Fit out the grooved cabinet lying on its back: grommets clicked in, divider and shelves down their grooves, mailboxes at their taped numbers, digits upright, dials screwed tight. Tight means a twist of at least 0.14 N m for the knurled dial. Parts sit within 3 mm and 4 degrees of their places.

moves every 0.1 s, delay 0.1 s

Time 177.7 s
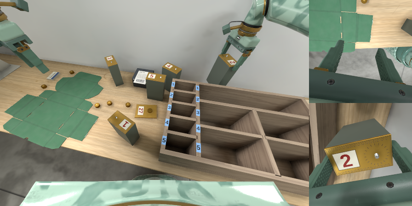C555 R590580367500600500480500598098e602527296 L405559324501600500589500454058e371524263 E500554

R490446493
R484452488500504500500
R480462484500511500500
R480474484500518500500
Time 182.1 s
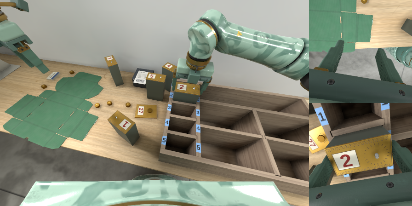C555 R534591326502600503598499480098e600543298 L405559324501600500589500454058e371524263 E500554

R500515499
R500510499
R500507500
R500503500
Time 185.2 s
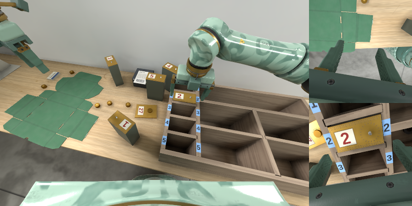C555 R534588321501600503598499480110e602542297 L405559324501600500589500454058e371524263 E500554

R544483498
R549489498
R549491498499500500500
R549491498
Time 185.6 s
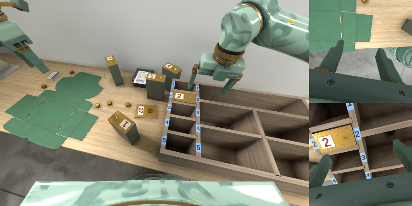C555 R554579320500600502598500480110e618535283 L405559324501600500589500454058e371524263 E500554

R549490499499500500500
R549490499
R548491498
R546491498
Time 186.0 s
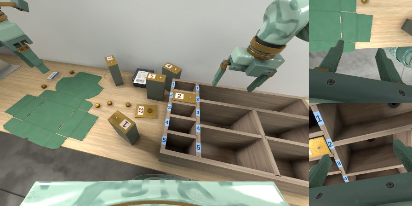C555 R573575320500600501598500480110e627534273 L405559324501600500589500454058e371524263 E500554

R543491499
R534493499499500500500
R524495499
R513497499
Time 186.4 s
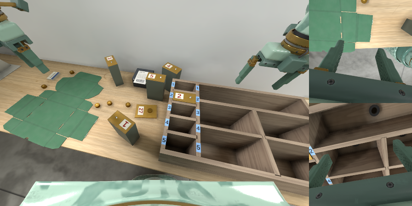C555 R591572319499600500598501480110e632532262 L405559324501600500589500454058e371524263 E500554

hold
hold
hold
hold
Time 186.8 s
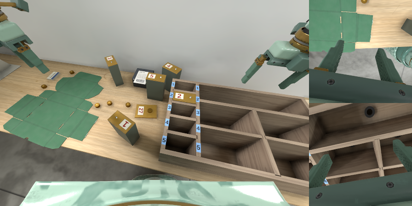C555 R594571319500600500598500480110e633532260 L405559324501600500589500454058e371524263 E500554

R500500500
B499500494
B498500485
B497499474
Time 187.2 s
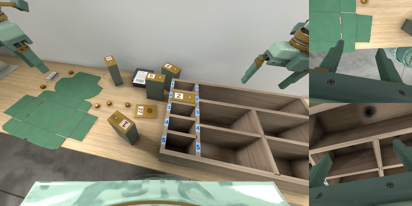C555 R594571319500600500598500480110e633532260 L405559324501600500589500454058e371524263 E500554

B496499463
B495499453
B494498444
B493498437
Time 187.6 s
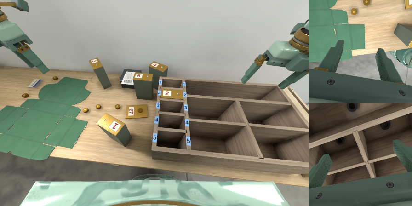C555 R594571319500600500598500480110e632532263 L405559324501600500589500454058e370524261 E500554

B492498430
B491498425
B490498422
B490498420
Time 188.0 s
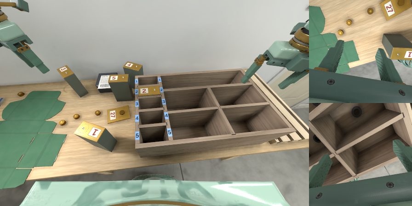C555 R594571319500600500598500480110e633532260 L405559324501600500589500454058e371524263 E500554

B491498421
B491498422
B491499426
B492499429
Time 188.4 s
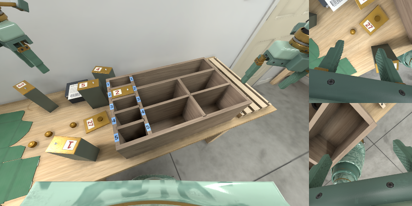C555 R594571319500600500598500480110e631532264 L405559324500600500589500454058e370524260 E500554

B493498435
B494498444
B494499452
B495499462
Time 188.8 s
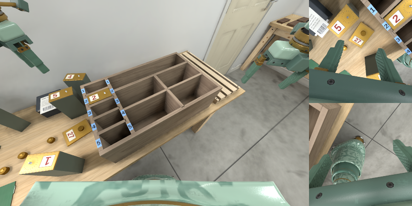C555 R594571319500600500598500480110e632532263 L405559324500600500589500454058e370524261 E500554

B497499472
B498499483
hold
hold
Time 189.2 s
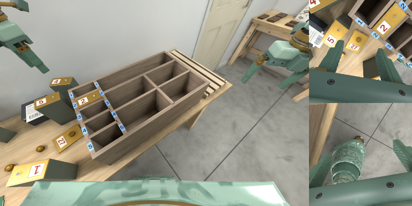C555 R594571319500600500598500480110e633532261 L405559324500600500589500454058e371524263 E500554

hold
hold
hold
hold
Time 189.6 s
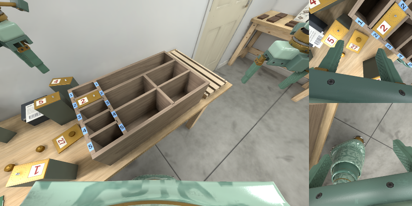C555 R594571319500600500598500480110e633532260 L405559324501600500589500454058e371524263 E500554

hold
L493510509500494500540
L486521519500488500540
L479530527500484500540
L476534531500481500519
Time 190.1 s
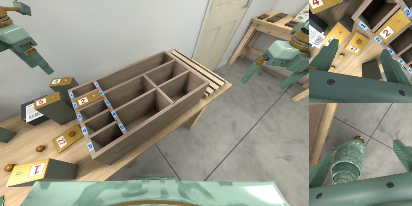C555 R594571319500600500598500480110e633532261 L402563328501600500592499462091e372525265 E500554

L475536532500479500500
L475536532501479501500
L475535532501480501500
L477533530501481501500
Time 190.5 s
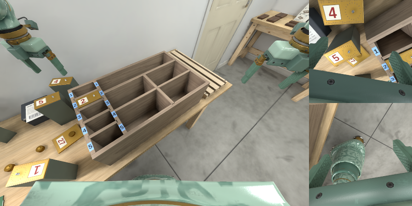C555 R594571319500600500598500480110e633532260 L390580343500600499600500494110e377532274 E500554

L481527524501485501500
L486520517501489501500
L492511509
L497503503501498500500
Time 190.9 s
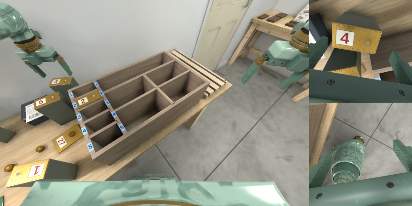C555 R594571319500600500598500480110e633532260 L383591352500600499599500514110e381536281 E500554

hold
hold
L498508496500499500500
L496516493
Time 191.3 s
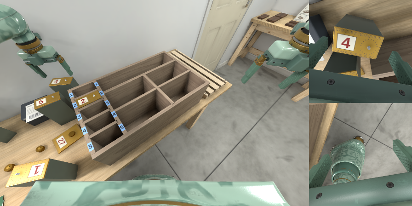C555 R594571319500600500598500480110e633532260 L383591353500600500599500515110e381536281 E500554

L497519494
L499517497
L500516499
L500515500
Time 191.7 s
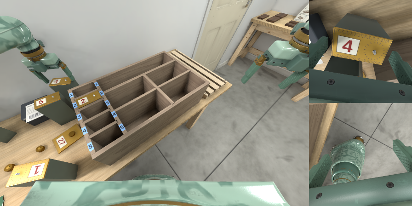C555 R594571319500600500598500480110e633532260 L382598351500600500599500516110e380539279 E500554

L500509500
hold
hold
hold
hold
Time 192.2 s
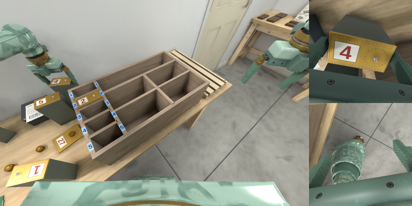C555 R594571319500600500598500480110e633532260 L382603351500600500599500516110e380541279 E500554

L500499499500500500460
L500499499500500500460
L500499499500500500460
L500499500500500500490
L500499500500500500490
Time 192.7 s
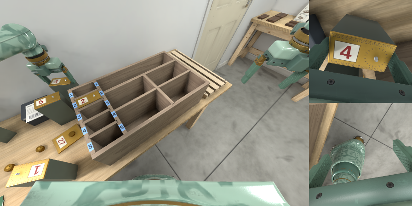C555 R594571319500600500598500480110e633532260 L382602351500600500599500516098e380541279 E500554

L500499500500500500490
L500492499
L500478499
L500462500
